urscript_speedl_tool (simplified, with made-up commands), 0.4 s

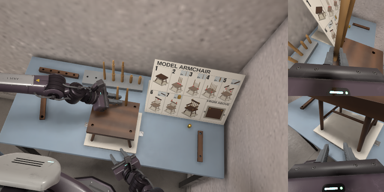R -3 1119 254, -43 58 69, 85 0 53, 40. L -7 982 458, 80 57 18, 21 0 -98, 13. Base. Camera 1191, 9 89 44, 99 -10 0

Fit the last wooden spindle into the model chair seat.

right: speedl(in_tool([0.000, 0.000, 0.000, 0.00, 0.00, 0.00]), a=5)
right: rq_move(162)
left: speedl(in_tool([-0.006, -0.001, -0.016, 0.00, 0.00, 0.00]), a=5)
left: rq_move(193)
set_base([0.000, 0.000, 0.000])
